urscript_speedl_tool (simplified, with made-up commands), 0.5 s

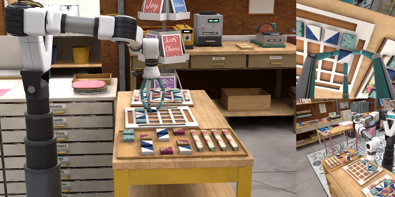R 12 575 2018, 0 100 0, 23 0 97, 50, tips 0 -32 199, 28 16 200, -26 15 200. Base. Camera 605, 0 25 97, 100 1 0

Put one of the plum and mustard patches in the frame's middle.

speedl(in_tool([0.000, 0.000, -0.024, 0.00, 0.00, 0.00]), a=5)
rq_move(174)
set_thumb([0.000, -0.004, 0.000])
set_index([0.005, 0.004, 0.000])
set_middle([-0.008, 0.004, 0.001])
set_base([0.000, 0.000, 0.000])
